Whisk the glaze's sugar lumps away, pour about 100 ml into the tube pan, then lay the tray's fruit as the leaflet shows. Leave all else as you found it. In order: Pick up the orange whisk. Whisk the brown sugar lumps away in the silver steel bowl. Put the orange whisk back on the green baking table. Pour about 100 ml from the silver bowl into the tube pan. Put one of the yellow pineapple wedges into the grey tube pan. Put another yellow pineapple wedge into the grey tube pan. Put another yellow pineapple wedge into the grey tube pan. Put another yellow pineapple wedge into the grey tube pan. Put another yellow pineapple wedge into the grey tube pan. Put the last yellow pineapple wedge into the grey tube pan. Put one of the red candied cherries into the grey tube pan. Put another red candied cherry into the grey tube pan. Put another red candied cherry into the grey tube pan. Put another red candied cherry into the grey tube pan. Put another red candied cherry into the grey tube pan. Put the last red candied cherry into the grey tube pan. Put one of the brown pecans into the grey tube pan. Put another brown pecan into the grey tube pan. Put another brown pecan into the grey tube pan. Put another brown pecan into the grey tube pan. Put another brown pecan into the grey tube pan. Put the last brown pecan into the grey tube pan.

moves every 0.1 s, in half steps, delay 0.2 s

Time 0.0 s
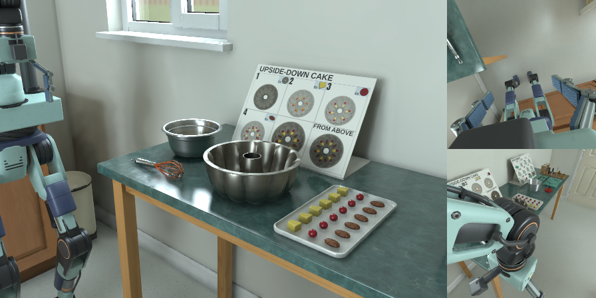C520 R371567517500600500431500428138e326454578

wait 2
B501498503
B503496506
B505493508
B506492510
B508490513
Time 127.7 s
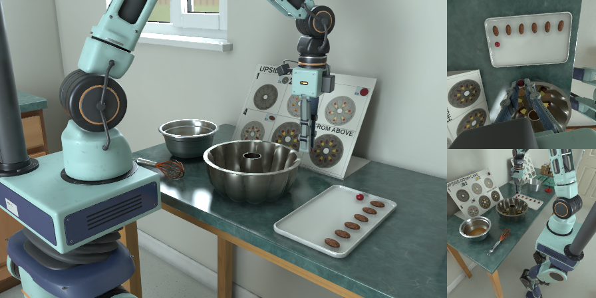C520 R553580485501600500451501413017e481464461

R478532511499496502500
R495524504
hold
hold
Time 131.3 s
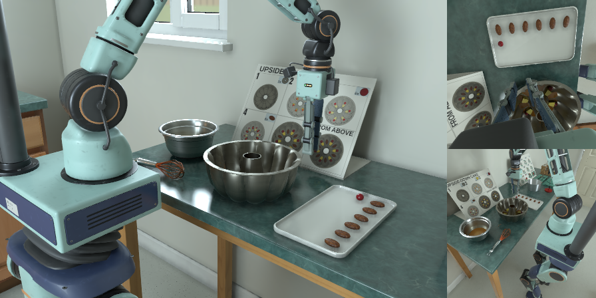C520 R563583488500600500446500416026e490470464

R592548481501510498500
R567568487501510498500
R538564493499508498500
R515544500
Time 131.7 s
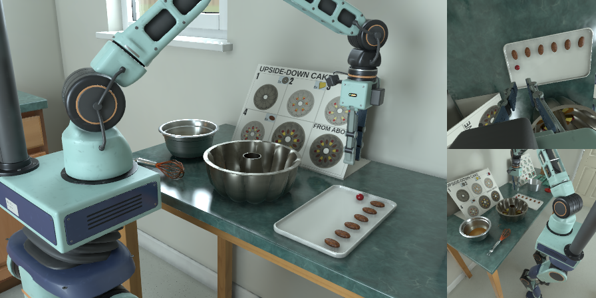C520 R586589484499600500440499420026e507485466

R502520499
R498508501
hold
hold
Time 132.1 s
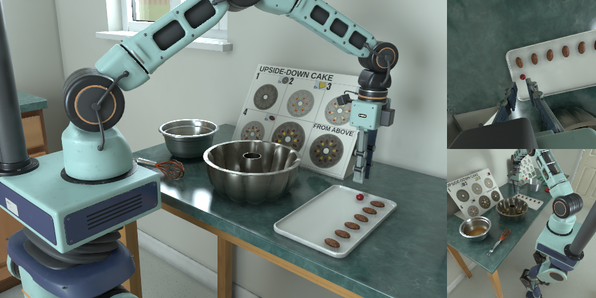C520 R591599483499600500437499422026e513492467

R499510496
R496522495
R494538495502502499500
R495546497
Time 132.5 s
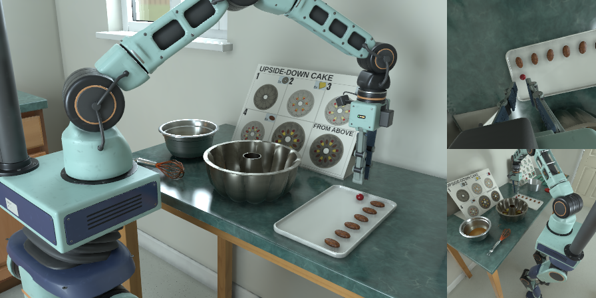C520 R591600483500600500437500422026e513492467

R499540496
R499530498
R500514500
hold
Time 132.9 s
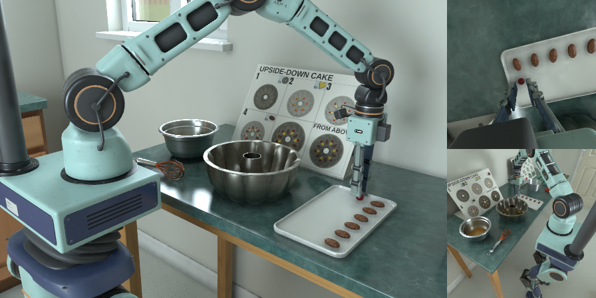C520 R590609482500600500436500423026e515495467

R501500502
R500500500500500500489
hold
R500500500
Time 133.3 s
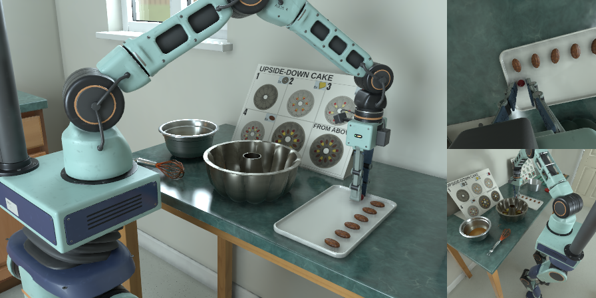C520 R590611482500600500436500423026e515496467

hold
hold
hold
R500484500500494500500
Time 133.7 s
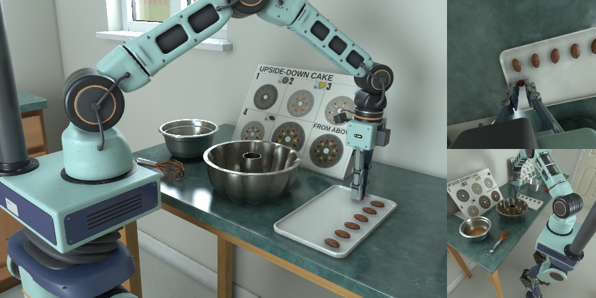C520 R590611482500600500436500423017e515496467

R500464500500486500500
R498430501500476500500
R492404502500464500500
R475394514500452500500
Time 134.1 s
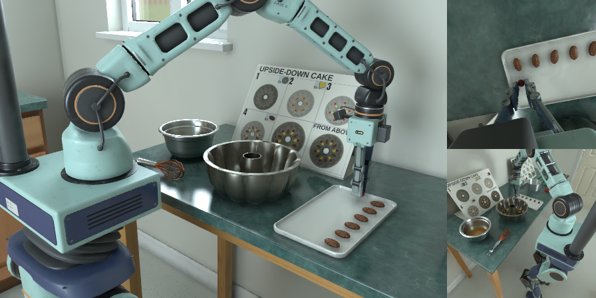C520 R590607482500600500440501420017e514494467

R453402526498442501500
R425434543498440501500
R404464555499440502500
R391484561499442502500
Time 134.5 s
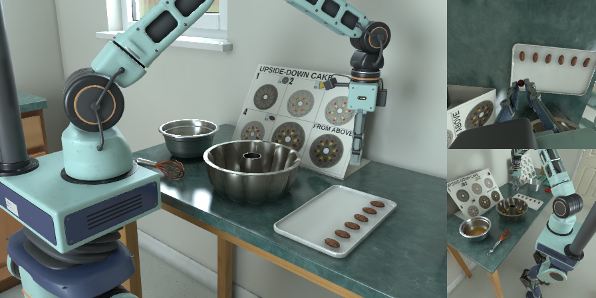C520 R585586485501600500470501404017e506482463

R391492563499444502500
R391496561501446502500
R393498560501446502500
R403504553498450501500
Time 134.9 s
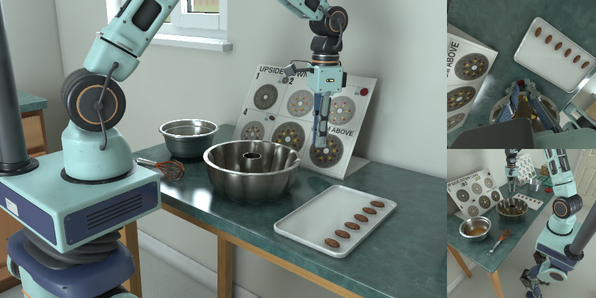C520 R563581497501600500514500401017e491471464

R423514543498458501500
R454524528501470502500
R481530512501482502500
R497522503501492502500
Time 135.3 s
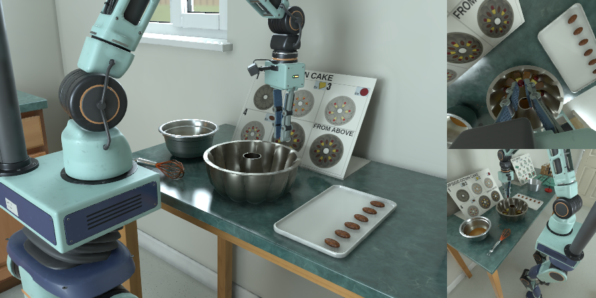C520 R542582508501600499549499413017e481465464

hold
hold
hold
R500512500
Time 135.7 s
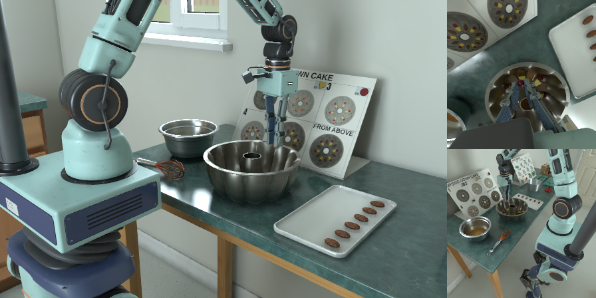C520 R539586510501600500556499417017e482466465

R500528500501502502500
R502552501
R504568501
R501570502
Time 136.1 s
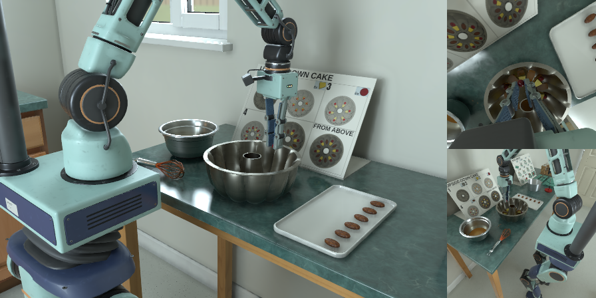C520 R539589510500600500556500417017e484467466

R500558500
R500542500
R500528500500500500504
R498514501
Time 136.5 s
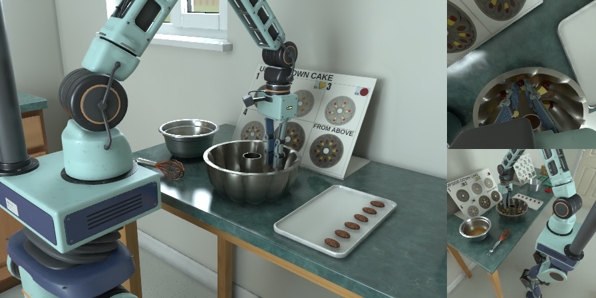C520 R539603510499600500555500417017e490472470

hold
hold
hold
hold
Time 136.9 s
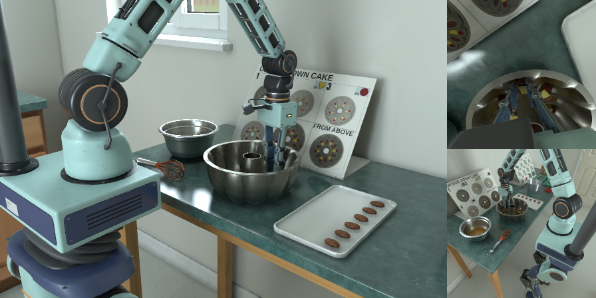C520 R539606510499600500555500417021e492474471

R500484500500504500500
R500462500501508502507
R500428500499516502500
R500404494497524505500
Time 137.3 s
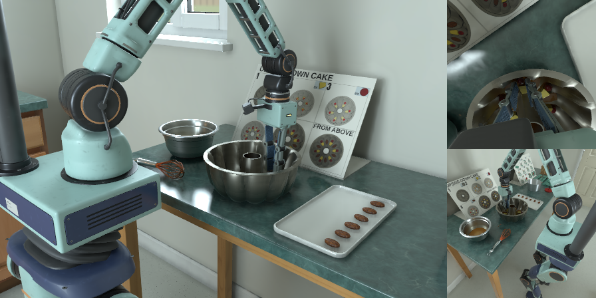C520 R539605510499600500554500416021e491473471

R505404474498530507500
R513426446499538511500
R524460412501546512500
R530494389502548514500
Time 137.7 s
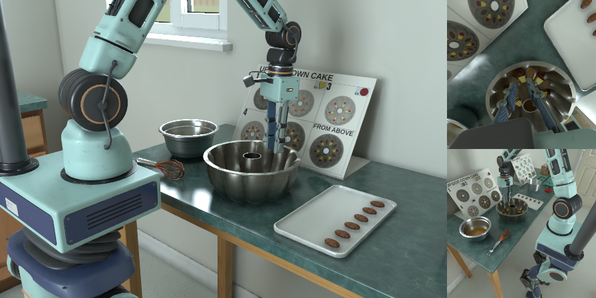C520 R540587508496600499540500409028e484467466

R533508376502550514500e526504453
R533512376502548514500
R531510378501548512500
R531510378501548512500
